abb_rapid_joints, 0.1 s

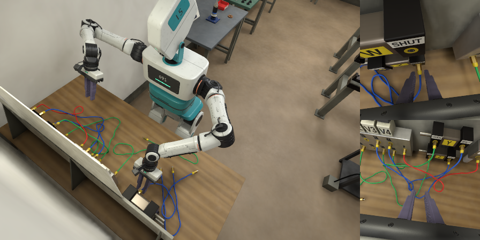R joints 129 74 -104 130 -84 90 55, 401 -300 240, 35 0 -94, 0 -100 0, 26. L joints 108 37 -122 95 -99 56 62, 589 207 79, 39 1 -92, 0 -100 -1, 26. Torso joints 329. Base. Camera 767 444 1095, -51 -26 -82, -56 83 9
T_ROB_R: MoveAbsJ [128.8,74.0,-103.7,129.7,-83.9,89.8,55.1], vmax, fine, tool0;
T_ROB_R: g_MoveTo 25.6;
T_ROB_L: MoveAbsJ [108.3,36.7,-122.4,95.3,-98.8,55.8,62.3], vmax, fine, tool0;
T_ROB_L: g_MoveTo 25.6;
Set_torso [328.9];
Set_base [0.0,0.0,0.0];

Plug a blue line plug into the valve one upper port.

T_ROB_L: MoveAbsJ [111.6,40.8,-122.1,102.3,-99.0,57.6,61.8], vmax, fine, tool0;
Set_base [0.2,0.0,0.0];
